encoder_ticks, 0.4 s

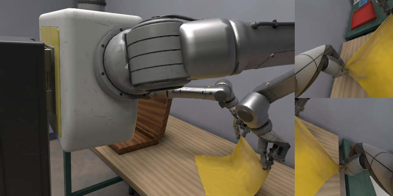R joints 93 47 -109 102 -126 67 -71, 619 -176 132, -2 -6 -100, 94 -34 0, 0, tips 17 42 135, 18 56 136, 7 48 68, -11 47 60. L joints 55 27 -51 80 51 -59 4, 761 44 123, 6 6 -100, -65 76 1, 0, tips 17 -42 135, 18 -56 136, 7 -48 68, -11 -47 60. Torso joints 842. Base. Camera -127 -562 534, 51 82 -26, 85 -52 7
3104,2578,813,3211,611,2805,1244,0,17,42,135,18,56,136,7,48,68,-11,47,60,2677,2350,1462,2954,2633,1372,2092,0,17,-42,135,18,-56,136,7,-48,68,-11,-47,60,842,0,0,2048

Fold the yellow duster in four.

3104,2576,814,3211,609,2806,1247,0,22,77,117,25,22,117,7,48,68,-11,47,60,2675,2352,1463,2956,2630,1374,2093,0,22,-76,118,24,-23,118,7,-48,68,-11,-46,60,842,0,0,2048
